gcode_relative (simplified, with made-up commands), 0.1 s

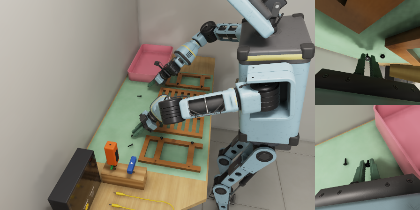R 615 -238 51, 71 -1 -71, -5 -100 -5, 14. L 555 187 34, 61 46 -65, -60 80 -1, 14. Base. Camera 163 1034 992, 23 -73 -64, -95 -30 0

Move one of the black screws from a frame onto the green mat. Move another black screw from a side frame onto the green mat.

T1 G91 G1 X13.0 Y7.4 Z-4.0 A-0.8 B-1.4 C1.6 S6.9
T2 G91 G1 X0.0 Y0.3 Z-2.9 A0.0 B-0.1 C-0.2 S6.8
